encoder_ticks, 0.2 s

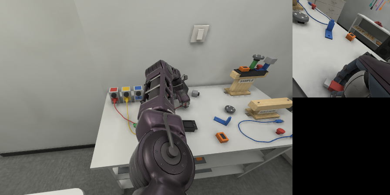R joints 107 76 125 47 9 76 -36, -31 -647 14, -17 -13 -98, -59 81 0, 14, tips 13 22 105, 20 48 106, 5 49 105, -8 34 55, -18 33 50. Torso joints 579. Base. Head -75 41. Camera 71 -84 528, 19 -73 -66, -97 -26 0
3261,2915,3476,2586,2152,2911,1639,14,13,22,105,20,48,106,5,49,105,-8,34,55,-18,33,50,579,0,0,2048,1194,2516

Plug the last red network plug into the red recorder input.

3260,2916,3479,2586,2151,2910,1641,0,14,35,101,19,43,104,5,46,103,-8,34,54,-17,33,49,578,0,0,2048,1194,2516
